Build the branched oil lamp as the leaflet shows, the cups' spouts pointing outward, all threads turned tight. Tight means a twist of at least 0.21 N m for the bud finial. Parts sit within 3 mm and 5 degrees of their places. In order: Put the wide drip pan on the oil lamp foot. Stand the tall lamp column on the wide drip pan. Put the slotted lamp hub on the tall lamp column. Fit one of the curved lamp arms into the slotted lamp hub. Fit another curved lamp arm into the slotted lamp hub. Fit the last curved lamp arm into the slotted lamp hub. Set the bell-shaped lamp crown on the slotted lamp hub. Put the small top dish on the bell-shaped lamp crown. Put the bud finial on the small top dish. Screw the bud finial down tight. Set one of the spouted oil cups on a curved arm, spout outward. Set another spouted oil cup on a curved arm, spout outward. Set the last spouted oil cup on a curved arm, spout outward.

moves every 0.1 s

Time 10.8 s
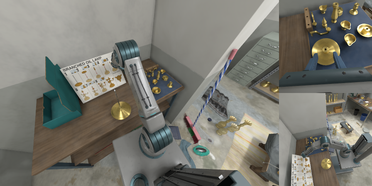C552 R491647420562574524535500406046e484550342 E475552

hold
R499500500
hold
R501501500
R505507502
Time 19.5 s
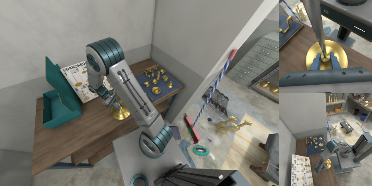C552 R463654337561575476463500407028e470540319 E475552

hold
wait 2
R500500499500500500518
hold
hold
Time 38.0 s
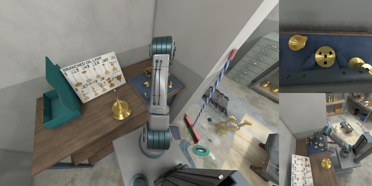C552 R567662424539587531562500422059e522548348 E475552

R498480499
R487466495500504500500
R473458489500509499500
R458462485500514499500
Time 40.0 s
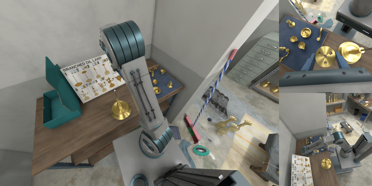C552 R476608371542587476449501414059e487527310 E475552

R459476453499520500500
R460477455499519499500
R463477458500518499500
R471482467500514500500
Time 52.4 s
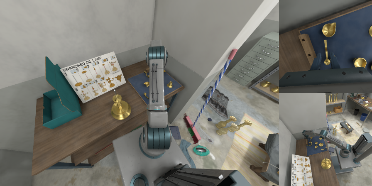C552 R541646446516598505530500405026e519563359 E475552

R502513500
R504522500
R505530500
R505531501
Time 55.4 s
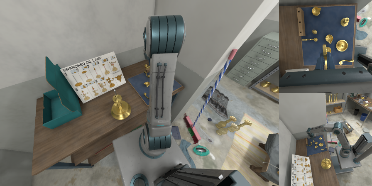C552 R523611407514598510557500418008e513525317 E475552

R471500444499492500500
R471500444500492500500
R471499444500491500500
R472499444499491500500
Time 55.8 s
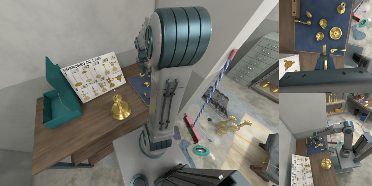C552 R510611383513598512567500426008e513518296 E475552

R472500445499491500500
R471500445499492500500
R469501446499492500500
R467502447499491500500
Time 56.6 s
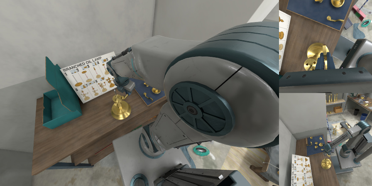C552 R481614339510598515584500446008e519516266 E475552

R453514464499491501500
R454514468499492501500
R463511477499494501500
R475507486499496501500
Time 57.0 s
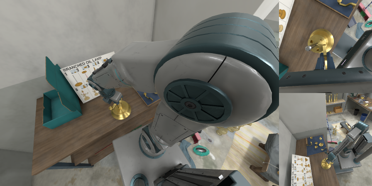C552 R462620326508598516590499457008e517516270 E475552

R487503494
hold
hold
hold
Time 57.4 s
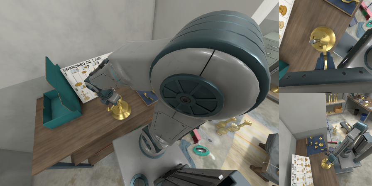C552 R460621325507599515590500457008e515516272 E475552

R494502502
R488504504
R489505504
R494505502
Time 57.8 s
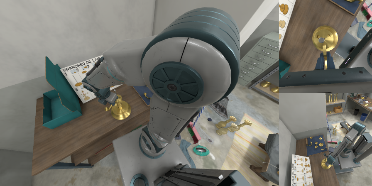C552 R457622326508599515590499457008e513516275 E475552

R499505500
R500504500
R500504500
R500505500
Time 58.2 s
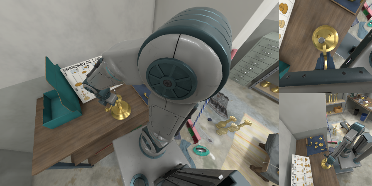C552 R456624326508599515590500457008e511516277 E475552

R500505500
R500504500
hold
hold
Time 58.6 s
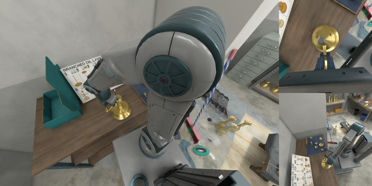C552 R456626326508599515590500457008e511516278 E475552

hold
R500503500
R500506500
R500507500
R500506499
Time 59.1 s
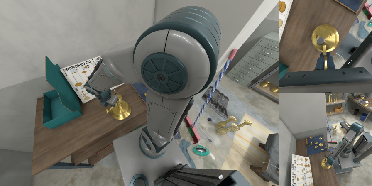C552 R456628326508599515590500457008e510516280 E475552

R500504499
hold
hold
R500500500500500500500
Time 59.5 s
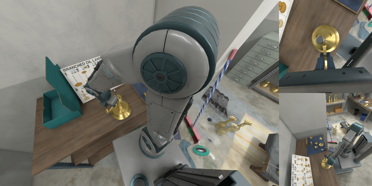C552 R456628326508598516590500457008e510516280 E475552

hold
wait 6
R500500500500500500518
hold
hold
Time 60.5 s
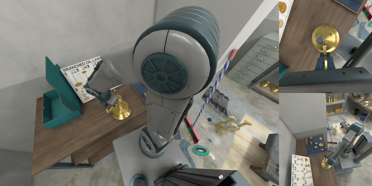C552 R456628326508598517590500457008e510516280 E475552

hold
hold
hold
R500499500
R499493498499500501500
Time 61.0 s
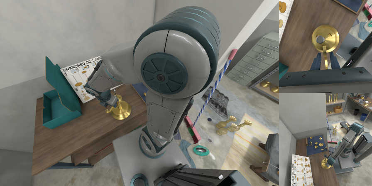C552 R456628326508598516590500457026e510516279 E475552

R500484497
R506468495500504500500
R515457494501510499500
R531458496501519499500
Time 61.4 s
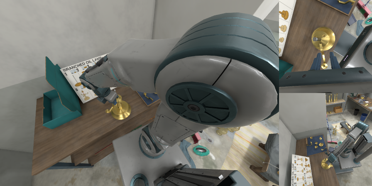C552 R459616324508598516587500451026e517516270 E475552

R546468501502528498500
R556483508502537497500
R559496513502542497500
R558507519502544496500
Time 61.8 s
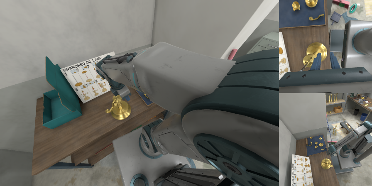C552 R480607326518598512553500415026e523518257 E475552

R553515524501543496500
R544526530500540496500
R535534535500538496500
R529539537500535496500
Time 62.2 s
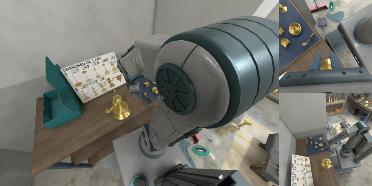C552 R499617338526596499497499400026e516516270 E475552

R525541537500533496500
R524542537500533497500
R523542537499532497500
R522540536499531497500
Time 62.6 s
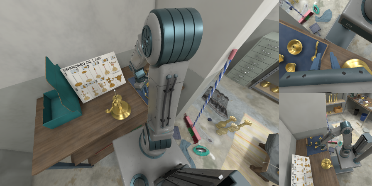C552 R511636355527595482446499416026e512519300 E475552

R520537533499529498500
R515528524499522499500
R510518515500513499500
R505508507501506499500
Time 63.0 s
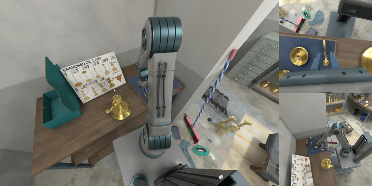C552 R517646364523594474425500434026e512526319 E475552

hold
hold
R500501499
R502508498
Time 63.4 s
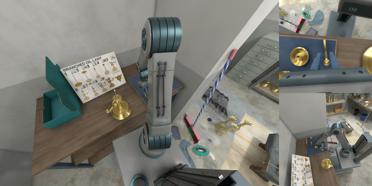C552 R517647364522594475424500434026e512527320 E475552

R504517496500499500500
R506526493
R507530492
R507526493
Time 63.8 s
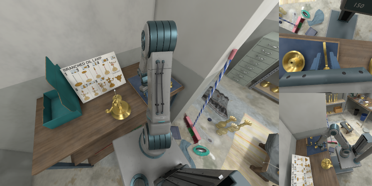C552 R519658361523594474425500434026e512530326 E475552

R505519495
R502510497
hold
hold
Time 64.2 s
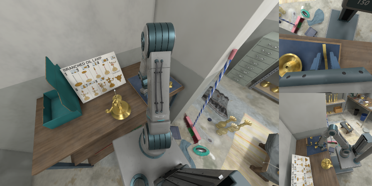C552 R520662360523594475425500434026e512532329 E475552

R500500500500500500474
hold
hold
hold
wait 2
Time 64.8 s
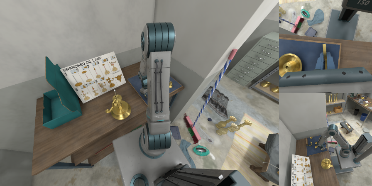C552 R520662360523594475425500434008e512532329 E475552

R500490500
R498478499
R488464497
R475454495500501500500
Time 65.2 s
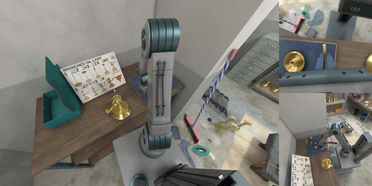C552 R517651359523594475425500434008e512528322 E475552

R461453494499502500500
R453457492499502500500
R449460491499502500500
R447460490500503500500
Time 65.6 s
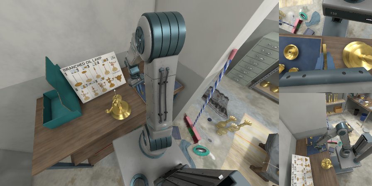C552 R497632356522594474423500436008e509522309 E475552

R447462490500503500500
R445464490499503501500
R442472490499503501500
R439482490500503500500
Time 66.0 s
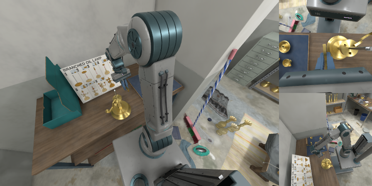C552 R472618352521594473420500440008e505521304 E475552

R438496489500503500500
R441505489499503501500
R455509492e483510518
R471508495500501501500
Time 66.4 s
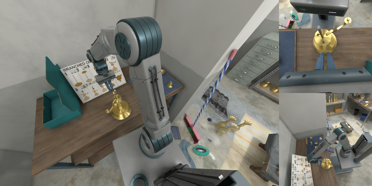C552 R451620349520594472418500442008e496524310 E475552

R487505498
hold
hold
hold
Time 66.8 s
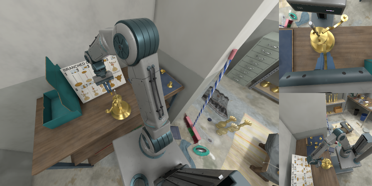C552 R448621348519594472418500443008e495525312 E475552

R500500500
R501500500
R507501499
R513502498500501499500
R515502497
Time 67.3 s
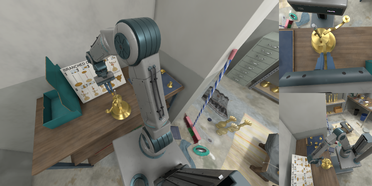C552 R451621348519594472418500443008e496525311 E475552

R512502497
R508503498
R504503500
R502504500
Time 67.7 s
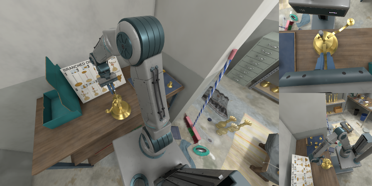C552 R455623347520594472418500443008e497524310 E475552

R500504500
R500504500
R500504500
R500505500
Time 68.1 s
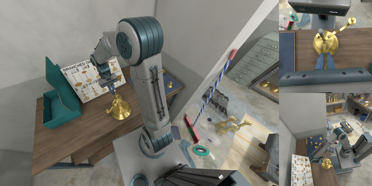C552 R455624347520594472418500443008e497524310 E475552

R500504500
R500502500
hold
hold
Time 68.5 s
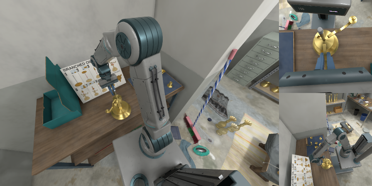C552 R455626347520594472418500443008e497525311 E475552

R500503500
R500506500
R500508500
R500507500
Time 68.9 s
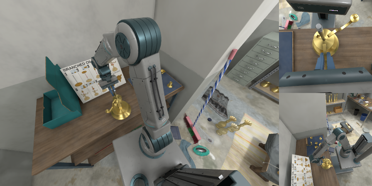C552 R455628347520594472418500443008e496525312 E475552

hold
hold
R500500500500500500500
hold
hold
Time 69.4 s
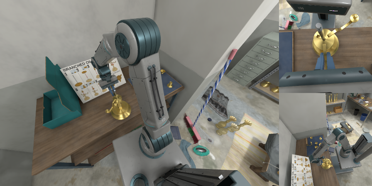C552 R455628347520594471418500443008e496525312 E475552

hold
R500500500500500500518
hold
hold
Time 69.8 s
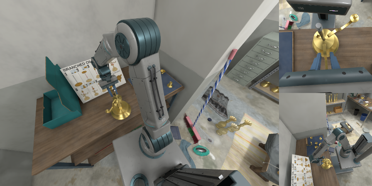C552 R455628347520594471418500443026e496525312 E475552

hold
hold
R499495502501500501500
R497488505501501501500
R498474512501506501500
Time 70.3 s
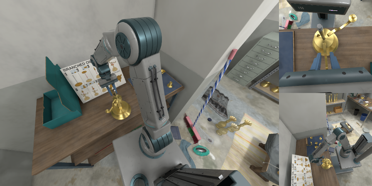C552 R454626348519594472417500444026e496525311 E475552

R502462520501512500500
R512470528501524500500
R522488535501536501500
R528505541502543501500
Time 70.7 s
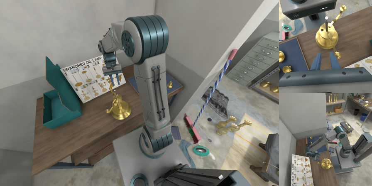C552 R460615361506595469402500482026e500524311 E475552

R529513542502545500500
R528517541502545500500
R529518542503544500500
R530518542503544499500
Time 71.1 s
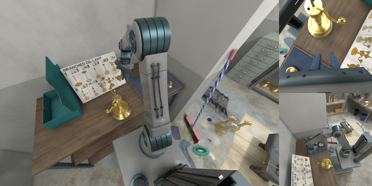C552 R473622379487596475412500547026e504526318 E475552

R530517543502544498500
R530517543502544498500
R531517543502544498500
R532518543502545498500
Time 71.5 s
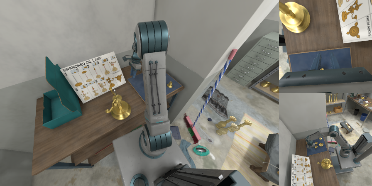C552 R485628395478597487451501587026e506530325 E475552

R532518544502545498500
R532517543501544498500
R532517543500544498500
R533518543500544497500
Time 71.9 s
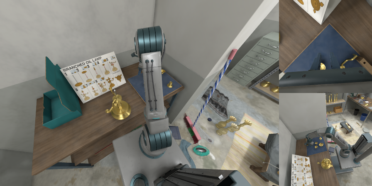C552 R501637415479598504524501597026e506536335 E475552

R533518543500544497500
R533517541500544498500
R532517540499542498500
R526514532499534498500
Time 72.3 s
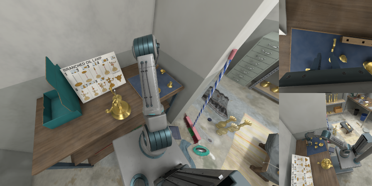C552 R513643431487598513572501569026e504547346 E475552

R517510522500523499500
R508504511500512499500
hold
hold
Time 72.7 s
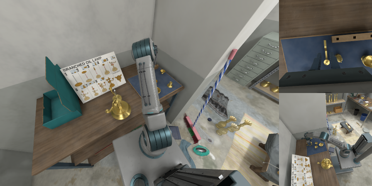C552 R518646437491599514585500552026e503553350 E475552

R500500499501500500500
R500500500
hold
hold
hold
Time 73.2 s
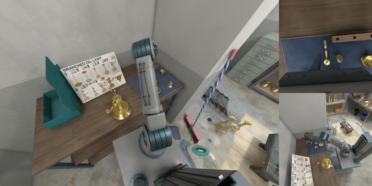C552 R518646437491598515586500552026e503552350 E475552

R500508501
R499518503
R498528504
R497532504
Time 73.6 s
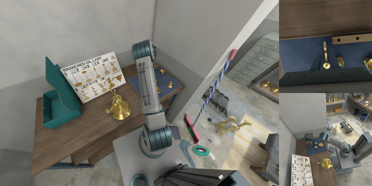C552 R518653438491598515586500552026e502556353 E475552

R498528504
R498521503
R499511502
R499503500500500501500
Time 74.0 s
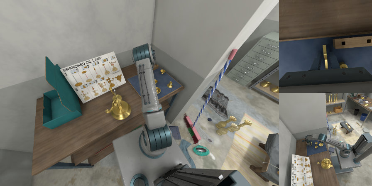C552 R517662439491598515585499552026e502561356 E475552

R500500500
R500500500500500500475
R500500500
hold
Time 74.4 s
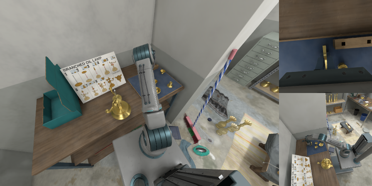C552 R517662439491598515585500552007e503561356 E475552

hold
hold
hold
R500490500
R499479497
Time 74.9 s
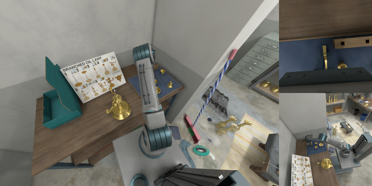C552 R517659439491598515585500552008e503560356 E475552

R494466486500496500500
R487460472500491500500
R481463457500486500500
R477471448499483500500
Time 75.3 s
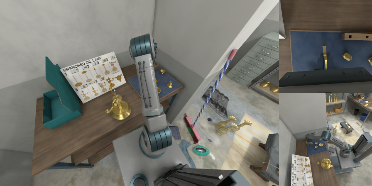C552 R511644425489598514577500564008e501546344 E475552

R475475444499481499500
R474475443499481500500
R475475443499481500500
R476475443499481500500
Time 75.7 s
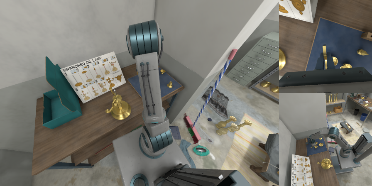C552 R501635405486598511559500580008e501530325 E475552

R475476443499481500500
R475477442499481500500
R474480442499481500500
R474483441500481500500
